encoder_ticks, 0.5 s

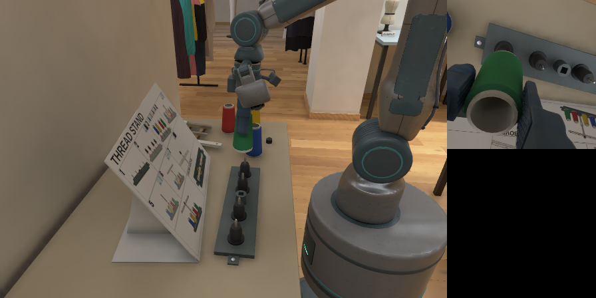R joints 11 -8 127 5 60 -13, 365 -46 183, 5 7 -100, 0 100 7, 48. Torso joints 22. Base. Camera 303 688 558, 13 -85 -51, -99 -14 -2
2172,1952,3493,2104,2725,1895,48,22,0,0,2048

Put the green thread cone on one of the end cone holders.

2176,1961,3522,2096,2698,1891,38,22,0,0,2048
